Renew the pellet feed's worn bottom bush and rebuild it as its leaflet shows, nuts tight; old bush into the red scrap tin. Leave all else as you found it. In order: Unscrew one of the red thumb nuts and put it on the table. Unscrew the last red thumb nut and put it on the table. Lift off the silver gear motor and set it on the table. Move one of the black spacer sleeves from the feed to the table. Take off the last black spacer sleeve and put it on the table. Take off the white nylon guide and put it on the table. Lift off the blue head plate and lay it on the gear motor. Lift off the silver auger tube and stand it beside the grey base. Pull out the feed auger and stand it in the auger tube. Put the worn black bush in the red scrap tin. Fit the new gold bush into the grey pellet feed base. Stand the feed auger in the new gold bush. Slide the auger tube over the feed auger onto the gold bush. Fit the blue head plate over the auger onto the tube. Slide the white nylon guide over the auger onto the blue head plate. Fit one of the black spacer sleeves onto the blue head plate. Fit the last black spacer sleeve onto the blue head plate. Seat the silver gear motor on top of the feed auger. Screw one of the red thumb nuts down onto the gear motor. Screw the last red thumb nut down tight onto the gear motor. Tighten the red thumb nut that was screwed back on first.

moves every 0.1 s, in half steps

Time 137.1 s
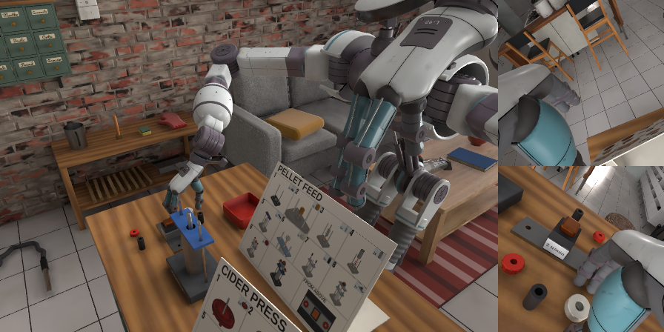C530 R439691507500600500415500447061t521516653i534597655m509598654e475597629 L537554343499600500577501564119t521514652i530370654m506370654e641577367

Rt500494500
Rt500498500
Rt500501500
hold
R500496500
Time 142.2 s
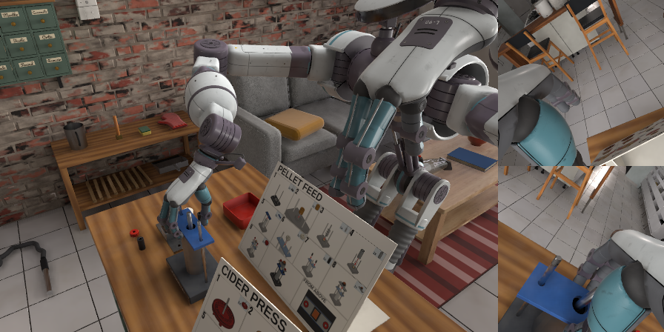C530 R455652437500600500414500448053t521520653i534593655m509594655e465578565 L537554343499600500577501564119t521514652i530370654m506370654e641577367

Rt501507499i499497499m500498499
Rt501514498i499494499m500495498
Rt501518497i499492498m500492498
hold
R500492500t501518497i499490498m500491498
R500482500i499490499
R500468500
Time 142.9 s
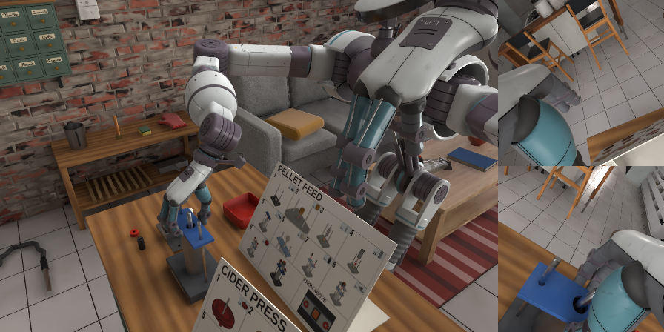C530 R455651437500600500414500448051t521522653i534592654m509593654e465578565 L536554343499600500577501564119t521514652i530370654m506370654e641577367

R500458500
R500448500
R500446500
R500446500e505466503
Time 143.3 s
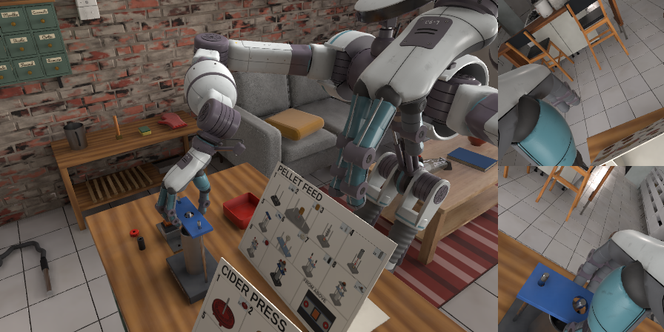C530 R455641437500600500414500448051t521522653i534592655m509593654e466573566 L537554343499600500577501564119t521514652i530370654m506370654e641577367

R500452500
R500460500
R501474502
R500486500
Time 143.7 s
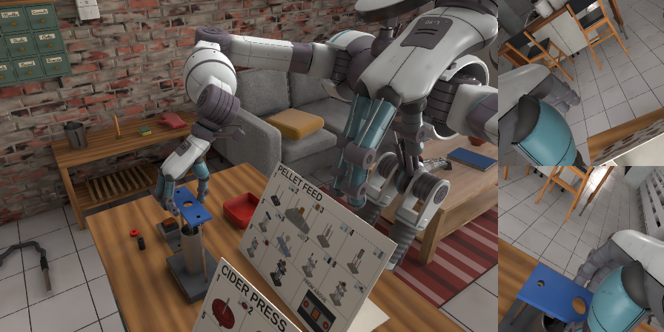C530 R455633438500600500414500448051t521522653i534592655m509593654e467568566 L537554343499600500577501564119t521514652i530370654m506370654e641577367

hold
hold
R500498500
hold
R496496507
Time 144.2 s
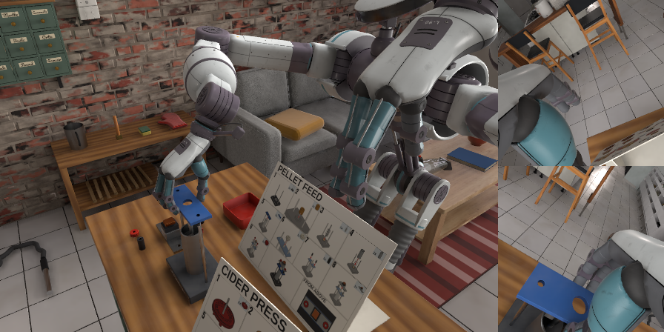C530 R455632437500600500414500448051t521522653i534592655m509593654e467568566 L537554343499600500577501564119t521514652i530370654m506370654e641577367

R492494515
R483488528
R476484540
R464482558
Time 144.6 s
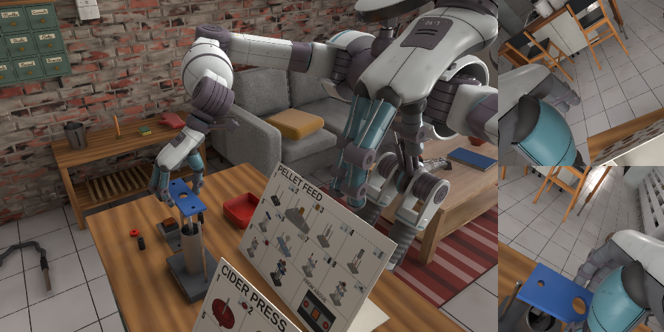C530 R451630444500600500414500448051t521522653i534592655m509593654e466568572 L537554343499600500577501564119t521514652i530370654m506370654e641577367

R458484572
R451488584
R446494590e504502590
R444506590e507504585
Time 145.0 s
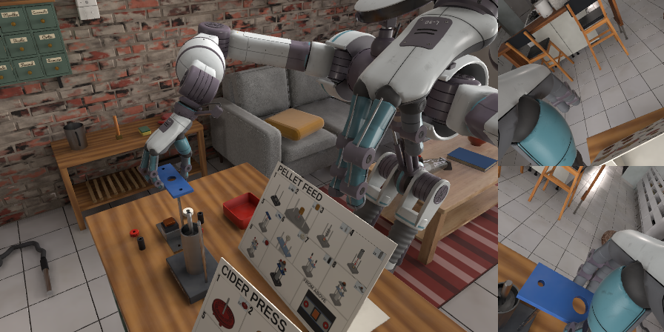C530 R441628462500600500414500448050t521522653i534592655m509593654e466568589 L536554343499600500577501564119t521514652i530370654m506370654e641577367

R446520588
R452540580
R459562568
R470584550
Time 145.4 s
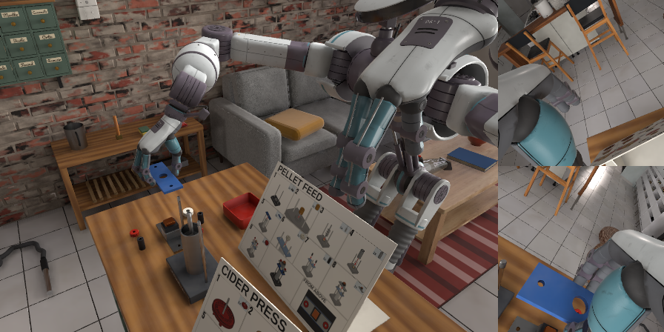C530 R431638477500600500414500448050t521522653i534592655m509593654e468573605 L537554344499600500577501564119t521514652i530370654m506370654e640577367

R479594531
R491596513e497538505
R497590503e496534495
R502582499e496534493
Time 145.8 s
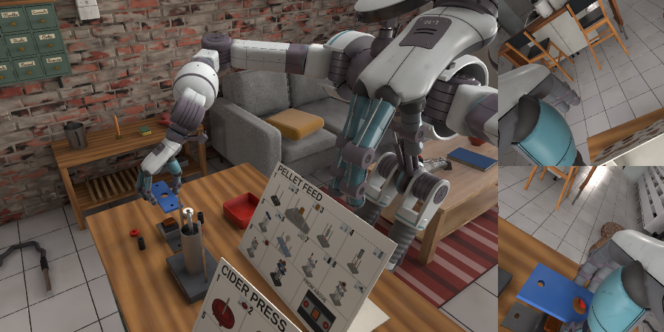C530 R429658480500600500414500448050t521522653i534592655m509593654e468582607 L536553343499600500577501564119t521514652i530370654m506370654e640577367

R502576499e496536495
R502564501500502500500e497530490
R500548500
R500532500
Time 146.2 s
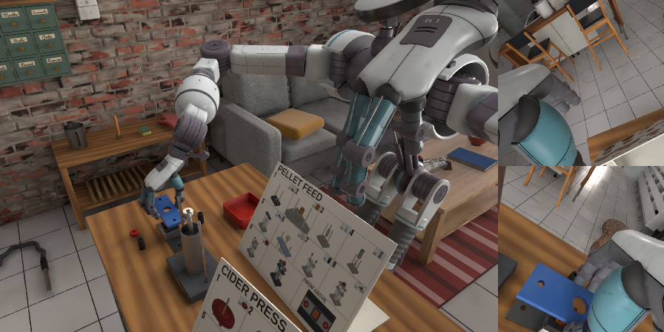C530 R429671480500600500414500449050t521522653i534592655m509593654e467588605 L536553343499600500577501564119t521514652i530370654m506370654e641576367

R501524502
R500508500
hold
hold
R502502499
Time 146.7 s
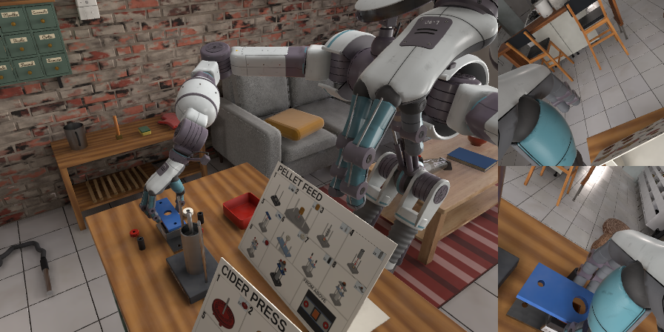C530 R429673480500600500414500449050t521522653i534592655m509593654e467590605 L537554343499600500577501564119t521514652i530370654m506370654e641577367

R501506498498498501500
R501512498
R500514500
R500516500
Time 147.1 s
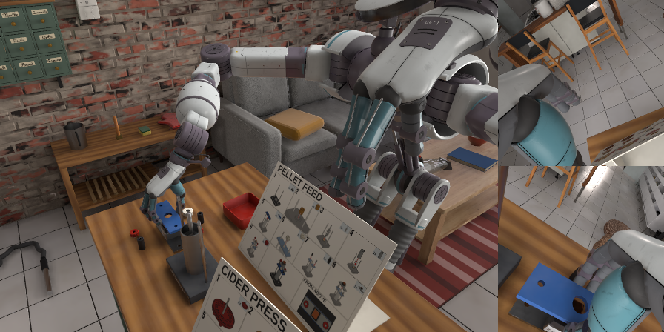C530 R429676480500600500414500448050t521522653i534592655m509593654e467591605 L536554343499600500577501564119t521514652i530370654m506370654e641577367

R500514500
R500512500
R500510500
hold
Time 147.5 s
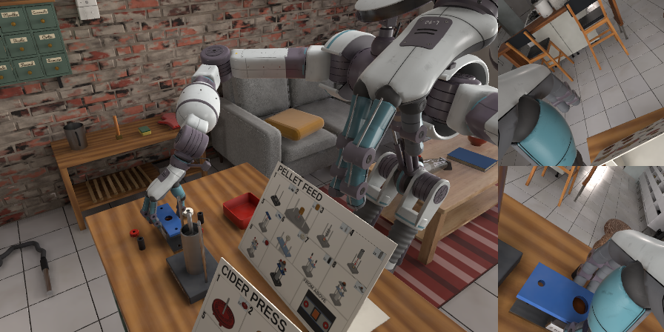C530 R429678480500600499414500448050t521521653i534592655m509593654e467593605 L537554343499600500577501564119t521514652i530370654m506370654e641577367

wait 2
R500502500t502514498i500493499m499493499
Rt501505500i500498500m500498500
Rt500499500i500501500m500501500
hold
Rt500499500i500501500m500501500
Ri500501500m500501500
Rt500497500i500503500m500503500
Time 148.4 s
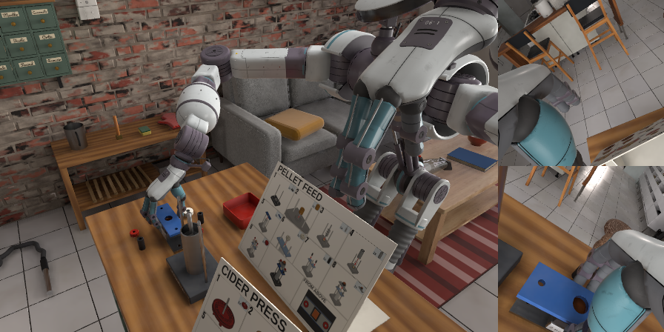C530 R429678480500600499414500448055t521519653i534594655m509595654e467593605 L537554343499600500577501564119t521514652i530370654m506370654e641577367

Rt500493500i500508500m500507500
Rt500491500i500510500m500509500
Rt500494500
Rt500498500
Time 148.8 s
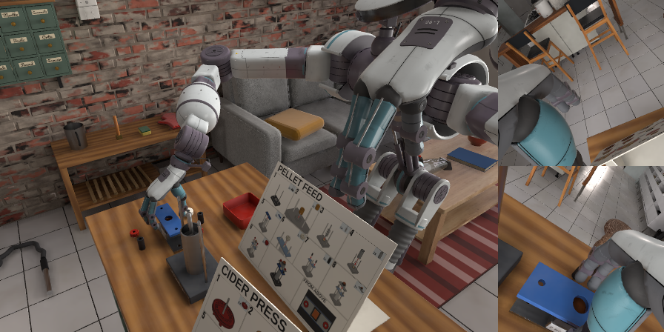C530 R429678480500600499414500448072t521511653i534604655m509604654e467593605 L537554343499600500577501564119t521514652i530370654m506370654e641577367

hold
R500498500
R500490500
R502480499
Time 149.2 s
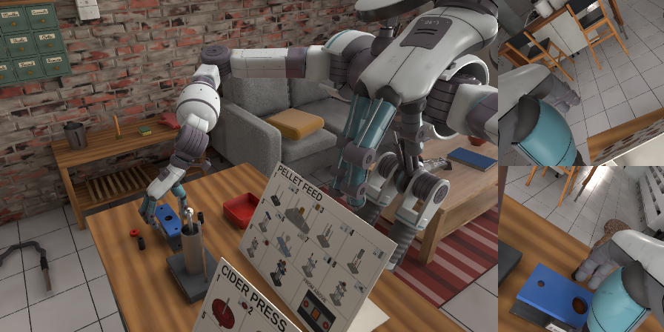C530 R429677480500600499414500448073t521511653i534605655m509604654e467593605 L537554343499600500577501564119t521514652i530370654m506370654e641577367

R505464495
R510448485
R521436463e494464471
R536434442
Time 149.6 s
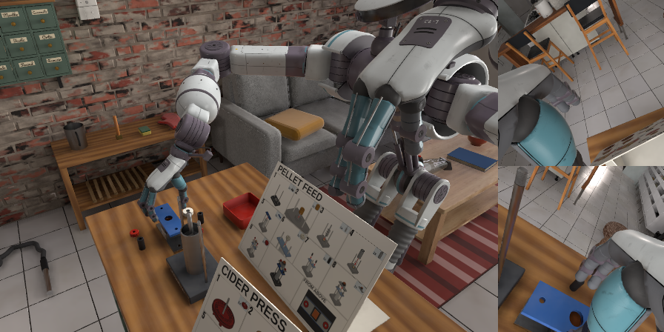C530 R432666475500600499414499448073t521511653i534605655m509604654e466588603 L536553344499600500577501564119t521514652i530370654m506370654e641577367

R545436425
R550440418
R552442413
R554446412e496466412
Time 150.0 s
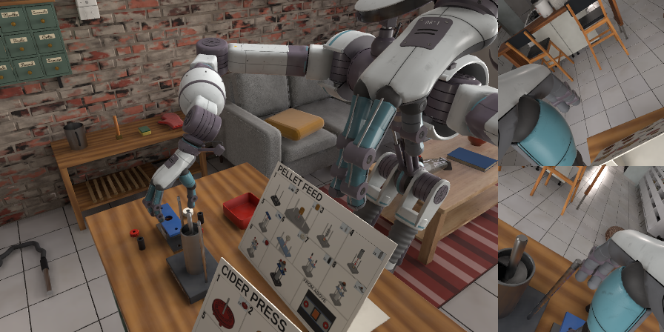C530 R443653457500600499414500448073t521511653i534605655m509604654e465582589 L537554343499600500577501564119t521514652i530370654m506370654e641577367

R553450415502498499500
R550456418
R543464430
R534474445
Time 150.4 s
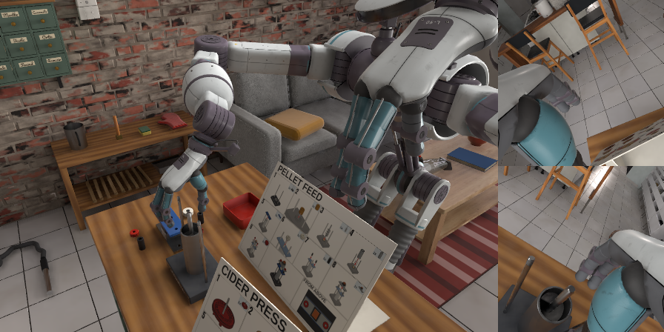C530 R453645442500600501415500448073t521511653i534605655m509604654e465576572 L537554343499600500577501564119t521514652i530370654m506370654e641577367

R521482465
R512488478
R506494490
hold
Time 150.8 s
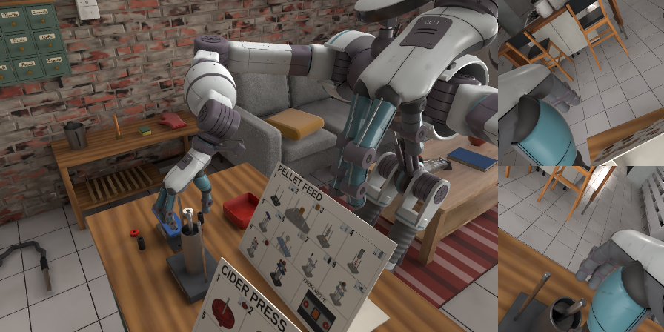C530 R455643437500600500415500448073t521511653i534605655m509604654e466575566 L537554343499600500577501564119t521514652i530370654m506370654e641577367

hold
hold
R500508500
R500516500
R501534502
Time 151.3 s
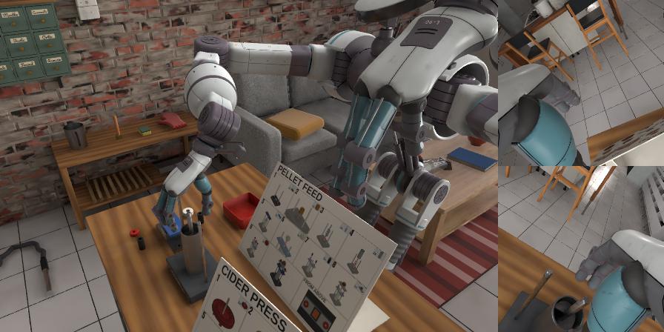C530 R455645437500600500415500448073t521511653i534605655m509604654e465576566 L537554343499600500577501564119t521514652i530370654m506370654e641577367

R500544500
R500550500
R500542500
R500532500
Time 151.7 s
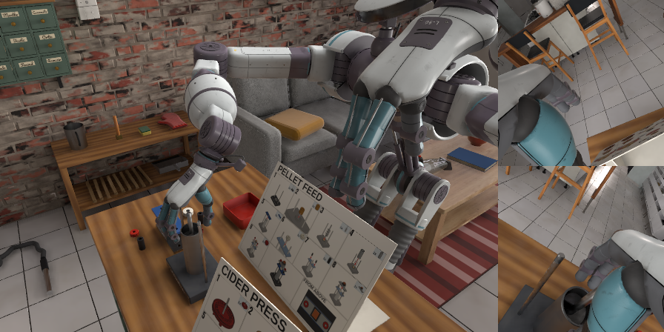C530 R455654437500600500415500448073t521511653i534605655m509604654e465581565 L536554343499600500577501564119t521514652i530370654m506370654e641577367

R500522500
R500512500
hold
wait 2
Rt500505500i500497500m500497500
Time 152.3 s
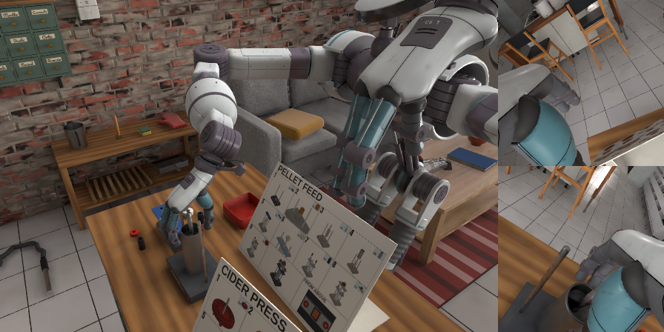C530 R455657437500600500415500448073t521511653i534605655m509604654e465583565 L537554343499600500577501564119t521514652i530370654m506370654e641577367

Rt500506500i500496500m500495500
Ri500496500m500495500
Rt500504500i500495500m500495500
Rt500504500i500495500m500495500
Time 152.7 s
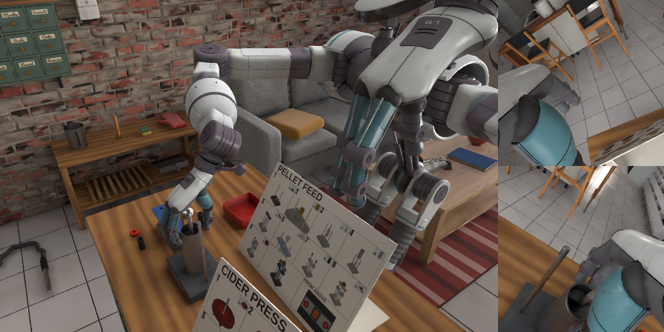C530 R455657437500600500415500448062t521517653i534600655m509599654e465583565 L537554343499600500577501564119t521514652i530370654m506370654e641577367

Ri500495500m500495500
Rt500504500i500494500m500495500
Rt500504500i500494500m500495500
Rt500499500i500494500m500495500
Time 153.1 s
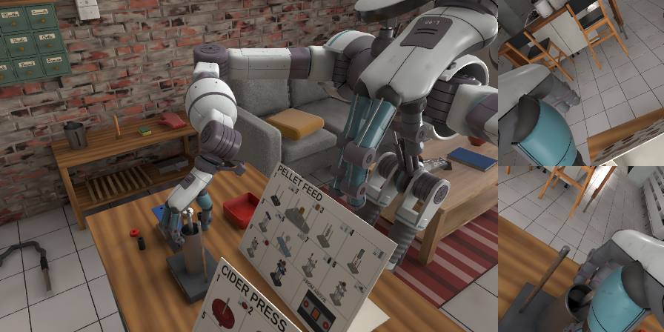C530 R455657437500600500415500448052t521520653i534593655m509593655e465583565 L537554343499600500577501564119t521514652i530370654m506370654e641577367

Rt501500500i500499500m500499500
Rt501508499i499497499m500497499
Rt501516498i499494499m500495498
Rt501519497i499491498m499492497
hold
R500494500t501518497i499490498m500491498
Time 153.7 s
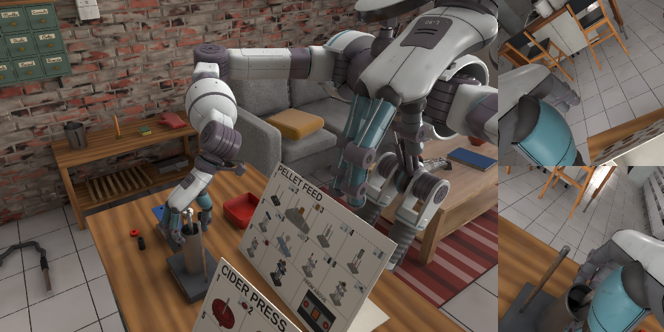C530 R455657437500600500415500448049t521522653i534592655m509592654e465583565 L537554343499600500577501564119t521514652i530370654m506370654e641577367

R500486500m500491498
R500472500
R500456500
R501438502
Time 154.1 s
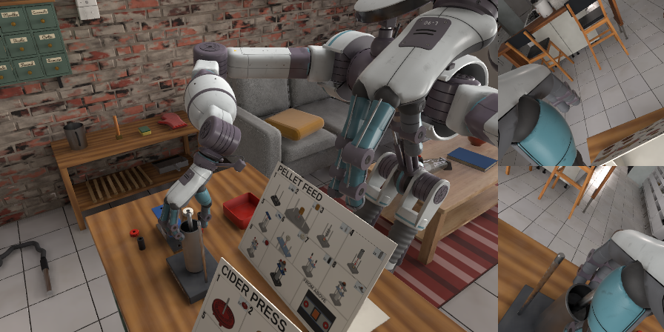C530 R455652437500600500415500448049t521522653i534592654m509592654e465580565 L536554343499600500577501564119t521514652i530370654m506370654e640577367

R501422502e504454507
R500410500
R500408500
R500412500
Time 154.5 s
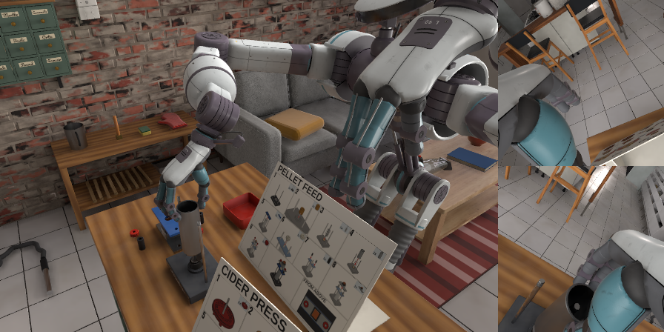C530 R455636437500600500415500448049t521522653i534592654m509592654e466571567 L536554343499600500577501564119t521514652i530370654m506370654e640577367

R500412500
R500410500
R502410499
R502414499
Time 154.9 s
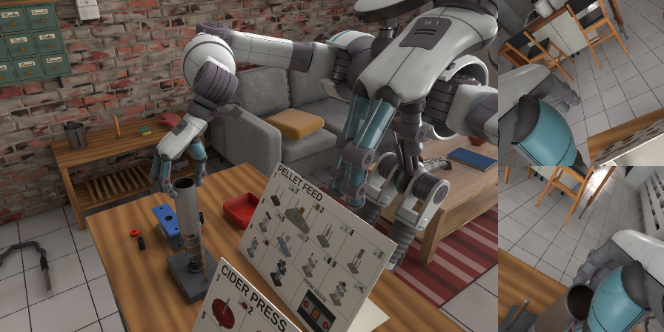C530 R455618437500600500415500448049t521522653i534592654m509592654e468563567 L536554343499600500577501564119t521514652i530370654m506370654e640577367

R502424499
R501442502
R501460502e506476500
R500478500e504484499
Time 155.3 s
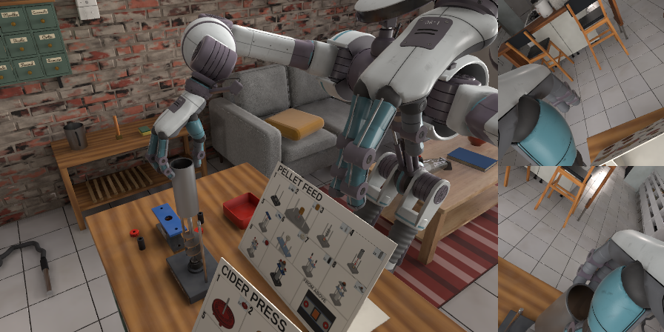C530 R455606437500600500415500448049t521522653i534592654m509592654e469558567 L537554343499600500577501564119t521514652i530370654m506370654e641577367

R500486500e502490499
hold
hold
hold
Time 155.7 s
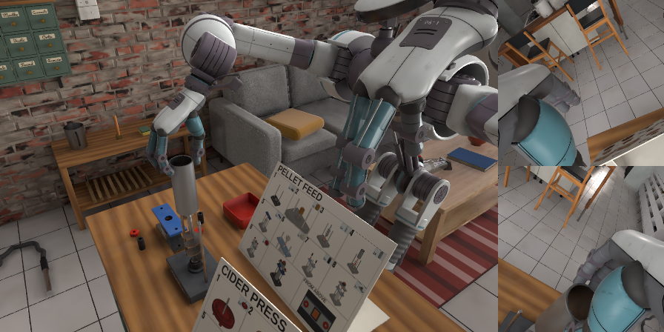C530 R455605437500600500415500448049t521522653i534592654m509592654e469557567 L536554343499600500577501564119t521514652i530370654m506370654e641577367

R493494496
R485492490
R470496481
R459504472
